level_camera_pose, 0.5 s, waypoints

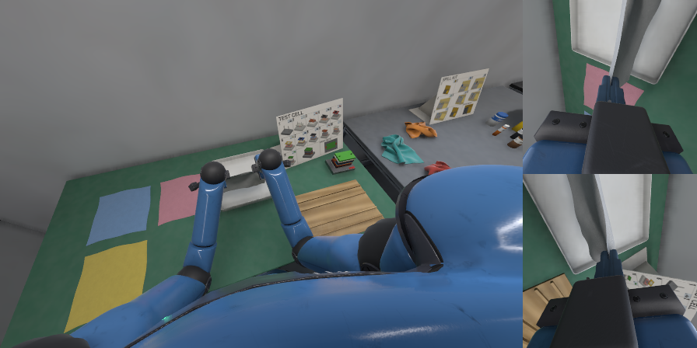R -7 629 472, -15 87 47, -26 -49 83, 3. L -180 628 420, -15 87 48, 26 50 -83, 2. Base. Head -17 54. Camera 1613, 0 81 58, 100 0 0
R498657368485587547474451583003 L455657355485587548526550417002 B500500500 E500500

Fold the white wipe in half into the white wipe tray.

R499657387485587547474450583005 L456657374485586548526551418005 E495500
